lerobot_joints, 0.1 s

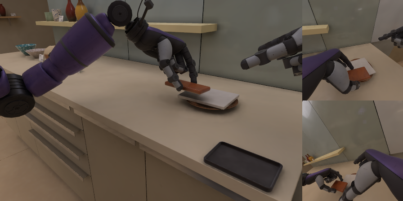R joints 28 18 -11 109 64 -65 42, 773 -88 218, -7 91 -42, 99 10 5, 121, tips 26 -19 216, 26 180 218, 11 76 130, -18 70 115, -37 68 105. L joints 32 24 -22 112 41 -80 47, 769 149 92, -4 -55 -84, -100 2 3, 40, tips 25 -39 218, 26 -131 219, 11 -79 109, -17 -75 98, -39 -73 89. Torso joints 505. Camera 124 -265 334, 68 62 -39, 67 -74 -2
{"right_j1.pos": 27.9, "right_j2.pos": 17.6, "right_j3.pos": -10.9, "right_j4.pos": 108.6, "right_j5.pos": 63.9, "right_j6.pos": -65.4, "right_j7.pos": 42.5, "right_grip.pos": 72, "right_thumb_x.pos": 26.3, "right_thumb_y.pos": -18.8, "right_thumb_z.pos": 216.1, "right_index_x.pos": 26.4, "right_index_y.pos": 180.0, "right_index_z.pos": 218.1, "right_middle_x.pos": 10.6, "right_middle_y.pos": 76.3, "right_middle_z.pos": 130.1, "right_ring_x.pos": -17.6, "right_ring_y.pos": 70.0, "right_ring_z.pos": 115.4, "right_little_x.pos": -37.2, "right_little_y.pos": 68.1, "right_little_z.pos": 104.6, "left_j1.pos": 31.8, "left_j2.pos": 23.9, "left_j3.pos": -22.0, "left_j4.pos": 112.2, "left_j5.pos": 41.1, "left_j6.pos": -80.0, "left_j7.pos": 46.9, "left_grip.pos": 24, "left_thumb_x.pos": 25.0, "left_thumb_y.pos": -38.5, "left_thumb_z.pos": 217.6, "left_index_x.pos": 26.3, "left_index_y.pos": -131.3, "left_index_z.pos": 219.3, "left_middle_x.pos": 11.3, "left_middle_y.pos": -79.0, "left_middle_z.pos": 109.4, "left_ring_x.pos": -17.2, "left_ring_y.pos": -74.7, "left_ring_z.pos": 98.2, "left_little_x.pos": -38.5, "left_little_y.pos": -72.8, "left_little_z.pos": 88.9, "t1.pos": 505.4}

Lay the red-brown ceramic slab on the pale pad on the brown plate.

{"right_j1.pos": 27.9, "right_j2.pos": 17.6, "right_j3.pos": -10.9, "right_j4.pos": 108.5, "right_j5.pos": 64.2, "right_j6.pos": -65.5, "right_j7.pos": 42.3, "right_grip.pos": 72, "right_thumb_x.pos": 26.1, "right_thumb_y.pos": -18.5, "right_thumb_z.pos": 216.2, "right_index_x.pos": 26.2, "right_index_y.pos": 182.2, "right_index_z.pos": 217.4, "right_middle_x.pos": 10.9, "right_middle_y.pos": 76.3, "right_middle_z.pos": 129.8, "right_ring_x.pos": -17.8, "right_ring_y.pos": 70.2, "right_ring_z.pos": 115.4, "right_little_x.pos": -36.5, "right_little_y.pos": 68.0, "right_little_z.pos": 103.9, "left_j1.pos": 34.2, "left_j2.pos": 20.2, "left_j3.pos": -24.4, "left_j4.pos": 107.4, "left_j5.pos": 36.8, "left_j6.pos": -77.0, "left_j7.pos": 47.1, "left_grip.pos": 15, "left_thumb_x.pos": 28.4, "left_thumb_y.pos": -62.8, "left_thumb_z.pos": 213.0, "left_index_x.pos": 28.9, "left_index_y.pos": -107.3, "left_index_z.pos": 215.2, "left_middle_x.pos": 11.3, "left_middle_y.pos": -79.0, "left_middle_z.pos": 109.3, "left_ring_x.pos": -17.5, "left_ring_y.pos": -75.1, "left_ring_z.pos": 98.0, "left_little_x.pos": -37.6, "left_little_y.pos": -72.4, "left_little_z.pos": 89.0, "t1.pos": 505.5}
